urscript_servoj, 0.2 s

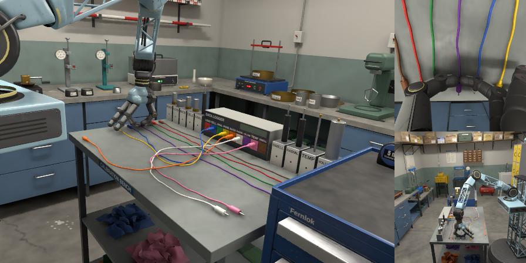R joints -1 60 37 89 -43 48 -114, 718 319 861, -5 1 -100, -98 19 5, 0, tips 0 -14 158, 30 121 160, 0 9 160, -30 123 159. Torso joints 575. Base. Camera -106 -686 1242, 74 61 -29, 65 -76 6
servoj([-0.0191, 1.0555, 0.6474, 1.5519, -0.7439, 0.8381, -1.9954])
rq_move(255)
set_thumb([0.000, -0.014, 0.158])
set_index([0.030, 0.121, 0.160])
set_middle([0.000, 0.009, 0.160])
set_ring([-0.030, 0.123, 0.159])
set_torso([0.575])
set_base([0.000, 0.000, 0.0000])

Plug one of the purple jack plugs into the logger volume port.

servoj([-0.0140, 1.0376, 0.6570, 1.5549, -0.7338, 0.8539, -2.0003])
rq_move(254)
set_thumb([0.000, -0.011, 0.156])
set_index([0.030, 0.117, 0.164])
set_middle([0.000, 0.004, 0.157])
set_ring([-0.030, 0.116, 0.164])
set_base([0.000, 0.000, -0.0001])
